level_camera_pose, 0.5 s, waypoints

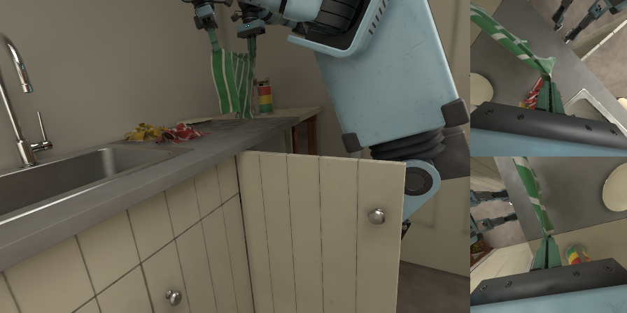R 91 -134 1125, -3 100 -2, -81 -1 58, 3. L -49 -144 925, 15 99 -1, -6 -1 -100, 2. Base. Camera 1064, -3 26 96, 99 12 0
R523467531497600498419499558003 L488464481515599499494499400002 B500500500

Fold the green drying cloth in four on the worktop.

R528469528498600499419499558000 L493466478513599503527499404000
